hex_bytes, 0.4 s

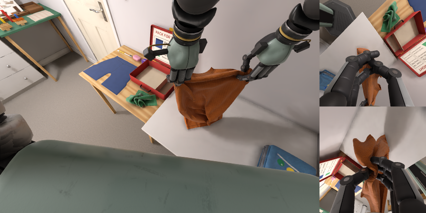R 322 302 324, -3 99 16, 13 16 -98, 4, tips 0 -7 142, 23 4 143, 0 15 147, -23 7 144. L 53 275 278, -2 98 18, -16 -18 97, 0, tips 0 -2 140, 23 6 141, 0 -15 149, -23 6 142. Base. Camera 653, 0 86 51, 100 0 0

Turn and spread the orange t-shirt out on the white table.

7C08B75DD8A284895CFFF8008008008008008008008008008008008008298EB6287717B7999FFF800800800800800800800800800800800800800800800
